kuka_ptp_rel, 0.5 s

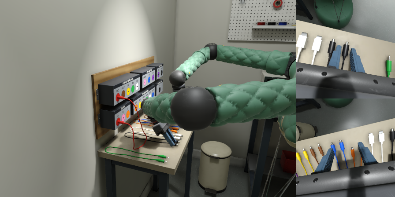R joints 97 29 -104 110 -76 80 -102, 639 2 872, -23 0 -97, 0 100 0, 60. L joints 91 42 -109 102 -63 91 -125, 650 191 798, -59 0 -81, 0 100 0, 23. Torso joints 589. Base. Camera 424 1116 1321, 34 -89 -30, -93 -36 1

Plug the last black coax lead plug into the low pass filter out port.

L: PTP_REL {A1 -0.14, A2 -0.14, A3 0.04, A4 -0.25, A5 0.08, A6 0.14, A7 -0.18}
L: GRIP(0.0)
